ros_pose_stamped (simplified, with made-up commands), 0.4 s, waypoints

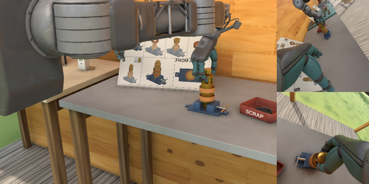R 651 -243 134, 25 -9 -96, -90 34 -26, 30, tips 16 25 123, 24 68 124, 5 71 123, -10 40 62. L 614 190 170, 0 -1 -100, -29 96 -1, 96, tips 15 12 123, 21 -106 124, 4 -106 125, -13 -107 122. Base. Camera -390 -657 483, 77 53 -34, 56 -83 -4
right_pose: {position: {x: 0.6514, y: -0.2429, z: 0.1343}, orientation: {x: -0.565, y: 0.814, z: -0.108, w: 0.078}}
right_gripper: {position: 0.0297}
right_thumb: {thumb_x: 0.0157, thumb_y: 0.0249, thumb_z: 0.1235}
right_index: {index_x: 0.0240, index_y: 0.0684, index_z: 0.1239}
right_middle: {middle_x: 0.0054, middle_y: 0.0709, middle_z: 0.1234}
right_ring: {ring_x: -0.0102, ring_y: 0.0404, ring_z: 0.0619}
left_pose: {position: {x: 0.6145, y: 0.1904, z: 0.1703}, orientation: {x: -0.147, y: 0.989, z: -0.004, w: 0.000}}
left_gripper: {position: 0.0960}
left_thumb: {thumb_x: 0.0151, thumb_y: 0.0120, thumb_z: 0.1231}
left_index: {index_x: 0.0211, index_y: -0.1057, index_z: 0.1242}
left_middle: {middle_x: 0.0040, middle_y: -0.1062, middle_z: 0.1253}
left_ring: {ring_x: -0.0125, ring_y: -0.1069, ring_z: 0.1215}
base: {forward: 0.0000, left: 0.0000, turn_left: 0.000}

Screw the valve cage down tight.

right_pose: {position: {x: 0.6484, y: -0.2425, z: 0.1344}, orientation: {x: -0.149, y: 0.980, z: -0.129, w: 0.024}}
right_gripper: {position: 0.0147}
right_thumb: {thumb_x: 0.0166, thumb_y: 0.0479, thumb_z: 0.1168}
right_index: {index_x: 0.0221, index_y: 0.0610, index_z: 0.1232}
right_middle: {middle_x: 0.0063, middle_y: 0.0617, middle_z: 0.1218}
right_ring: {ring_x: -0.0102, ring_y: 0.0414, ring_z: 0.0579}
left_pose: {position: {x: 0.6137, y: 0.1903, z: 0.1696}, orientation: {x: -0.147, y: 0.989, z: -0.004, w: 0.000}}
